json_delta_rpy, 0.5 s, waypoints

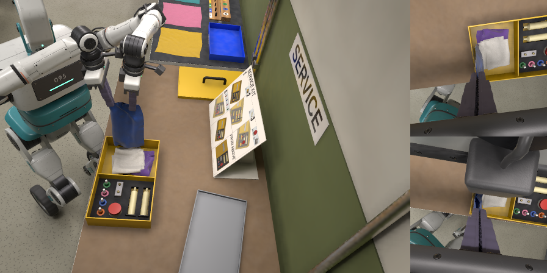R 372 50 287, 14 13 -98, 67 -74 0, 2. L 429 103 273, -5 -5 -100, 67 -74 0, 2. Base. Camera 1079 -418 1131, -34 54 -77, 75 65 13

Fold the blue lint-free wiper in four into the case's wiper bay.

{"right": {"position": {"x": 0.0, "y": -0.1, "z": 0.1}, "rotation": {"roll": 0.0, "pitch": 0.0, "yaw": -0.1}, "grip": 0.00}, "left": {"position": {"x": 0.0, "y": -0.2, "z": 0.0}, "grip": 0.00}}
